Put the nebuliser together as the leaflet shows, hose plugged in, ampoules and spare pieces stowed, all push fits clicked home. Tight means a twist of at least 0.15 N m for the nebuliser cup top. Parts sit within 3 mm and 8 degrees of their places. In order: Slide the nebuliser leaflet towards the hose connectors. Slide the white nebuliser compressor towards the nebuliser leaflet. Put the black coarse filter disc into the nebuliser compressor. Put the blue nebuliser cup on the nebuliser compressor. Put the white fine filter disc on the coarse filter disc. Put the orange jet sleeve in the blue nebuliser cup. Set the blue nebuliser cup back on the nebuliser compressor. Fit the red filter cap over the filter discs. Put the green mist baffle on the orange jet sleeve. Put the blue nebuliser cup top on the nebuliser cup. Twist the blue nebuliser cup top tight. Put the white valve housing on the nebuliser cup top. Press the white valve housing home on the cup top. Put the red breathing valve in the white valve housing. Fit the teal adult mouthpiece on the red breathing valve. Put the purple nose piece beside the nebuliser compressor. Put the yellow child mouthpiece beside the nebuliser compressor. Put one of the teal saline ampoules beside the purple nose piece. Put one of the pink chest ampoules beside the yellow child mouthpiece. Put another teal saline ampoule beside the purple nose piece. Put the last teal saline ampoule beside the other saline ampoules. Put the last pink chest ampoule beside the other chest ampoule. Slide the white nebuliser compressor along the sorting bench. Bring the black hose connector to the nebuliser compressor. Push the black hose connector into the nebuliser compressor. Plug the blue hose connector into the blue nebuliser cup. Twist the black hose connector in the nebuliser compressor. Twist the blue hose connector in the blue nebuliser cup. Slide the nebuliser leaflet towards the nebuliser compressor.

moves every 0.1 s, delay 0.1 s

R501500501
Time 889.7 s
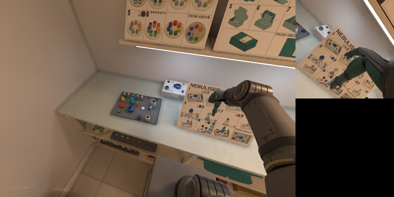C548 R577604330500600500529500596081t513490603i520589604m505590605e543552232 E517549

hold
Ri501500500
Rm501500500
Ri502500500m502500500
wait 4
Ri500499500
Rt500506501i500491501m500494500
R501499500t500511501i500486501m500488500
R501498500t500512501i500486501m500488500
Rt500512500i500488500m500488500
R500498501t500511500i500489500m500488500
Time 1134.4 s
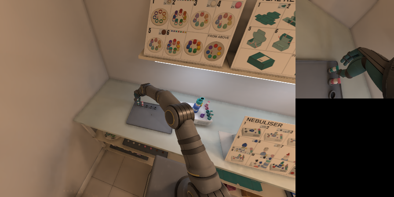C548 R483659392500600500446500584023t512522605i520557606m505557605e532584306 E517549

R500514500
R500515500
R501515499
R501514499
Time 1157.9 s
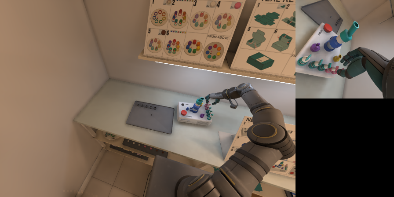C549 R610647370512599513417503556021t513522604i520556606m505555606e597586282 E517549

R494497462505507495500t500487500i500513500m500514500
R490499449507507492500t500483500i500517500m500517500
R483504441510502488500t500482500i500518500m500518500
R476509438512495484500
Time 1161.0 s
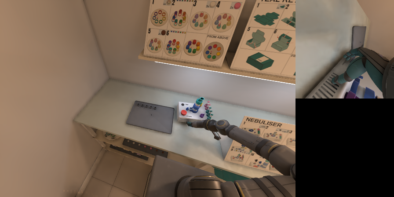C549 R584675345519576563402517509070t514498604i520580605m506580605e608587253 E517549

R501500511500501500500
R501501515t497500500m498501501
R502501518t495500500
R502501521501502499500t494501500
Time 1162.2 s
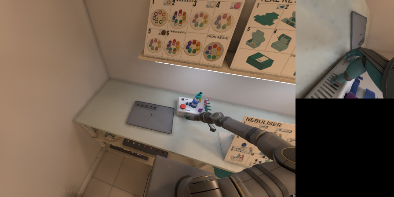C549 R584675359522576561402517514071t517498604i520580605m505582605e606589265 E517549

R503500529t496515501i499494501m500493500
R503500529501503500500t494506500i500499500m499495500
R502500527t493497500i500503500
R502499526501502500500t492493500m497500501
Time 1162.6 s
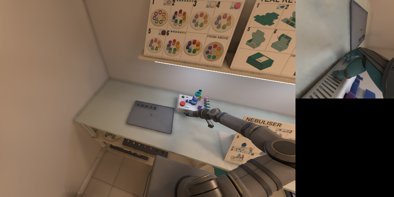C549 R584675366523576560403517516052t521511605i519574606m508578604e605590271 E517549

R503500525501502499500t492492500i500503500
R503500524501502499500t491492500i500503500m497501501
R503500522501502499500t491493499
R503499520t491494499m498501500
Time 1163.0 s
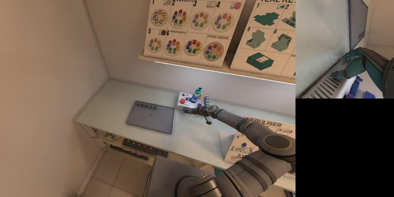C549 R584675372525576560403517518060t522506606i520578606m507579605e603591275 E517549

R503499518501502500500t491494499
R503500515
R503500511
hold
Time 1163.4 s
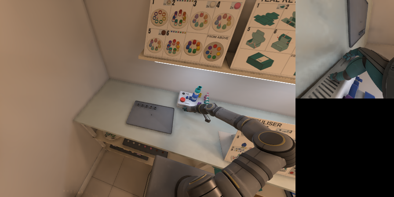C549 R584675376525576560403517520065t522502605i520579606m508580605e602592278 E517549

R502498500
R500496494
R498494488t491497500
R497494485i500501499
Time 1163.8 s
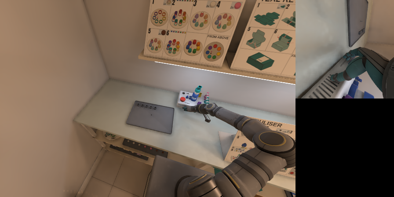C549 R584674375526576560404517520066t520501605i520579606m506580605e602592278 E517549

R497496487t496497499m500501500
R498497492
Rt500499500
hold
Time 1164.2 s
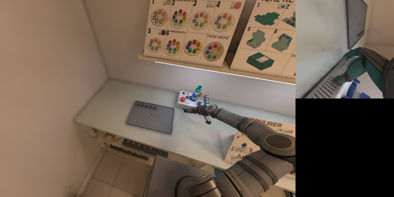C549 R583673371526576560404517520070t512498604i520580605m506581605e603589274 E517549

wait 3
E492500
E468500
E435500
E403500
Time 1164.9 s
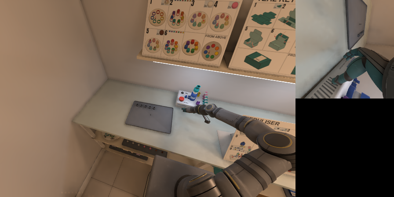C549 R581673372525576560403517519070t513498605i520580605m506581605e602589276 E515549

E387500
E390500
E414500
hold
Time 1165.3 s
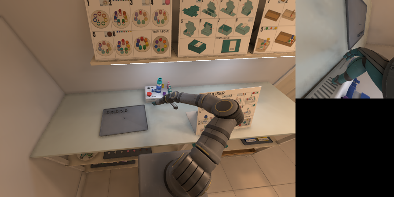C549 R521674393501576565403517482070t513498605i520580605m506581605e576590311 E495549

hold
hold
hold
hold
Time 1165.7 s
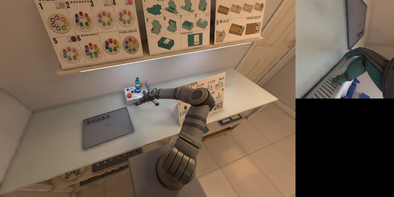C549 R485678391486576564410517460070t513498605i520580605m506581605e557594324 E481549

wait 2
R501492499498496499500t500504500i500495500m500495500
R501484498496492499500t500509500i500489500m500490500
R502476495493485498500t500511500i500487500m500488500
R502474493490479497500t500510500i500487500m500488500
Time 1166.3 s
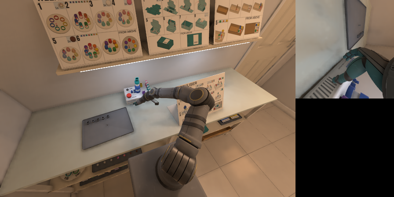C549 R484676391484577562411517457062t513501605i520575605m506577605e557593324 E481549

R502474490487474495500t500510500i500490500m500488500
R503476488485471494500t500510500i500495500m500495500
R503478486484470492500t500508500i500496500m500495500
R502480484484469490500t500503500
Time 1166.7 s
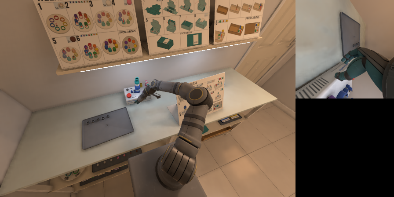C549 R484668388474584548426514435036t513513605i520562605m506563605e555593325 E481549

R500483483485470489500t500502499
R499486483487471488500t501514497i500493499m500493498
R499490484489475488500t500501500i501500500m500499500
R498492487492480490500i500501500
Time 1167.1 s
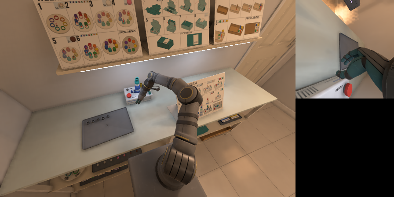C549 R485663383472592527448509415030t513518604i520560605m506561605e545595329 E481549

R499495491494487493500m500503501
hold
R500499498
hold
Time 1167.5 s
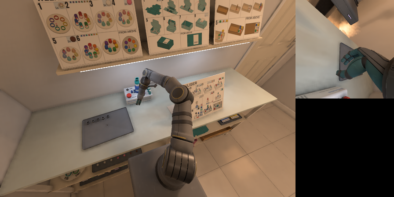C549 R484661378477596513468505405028t513519605i520559605m506560605e538597332 E481549

hold
hold
B500497500
B500491500
B499483500
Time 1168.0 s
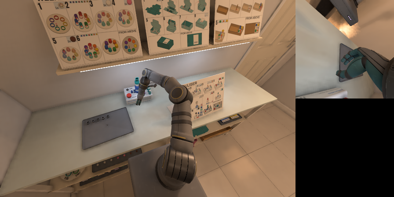C549 R485661378477597512469505405029t513519605i520560605m506560605e538597332 E481549

B499476500
B499469500
B499463500
B498457499
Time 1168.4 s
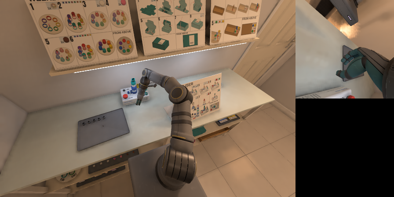C548 R488654379477597512470505405029t513519605i520560605m506560605e541590333 E481549

B498451499
B497446500
B497441500
B497436500
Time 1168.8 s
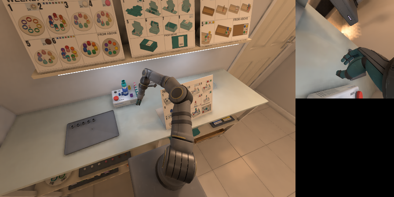C548 R488656380477597512469505405029t513519605i520560605m506560605e541592334 E481549

B498432499
B497429499
B497427500
B497425500
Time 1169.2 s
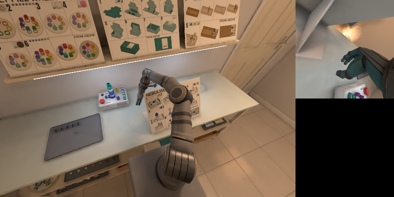C549 R482656379477597512470505405029t513519605i520560605m506560605e540592335 E481549

B497424499
B497423499
B497423500
B497423500
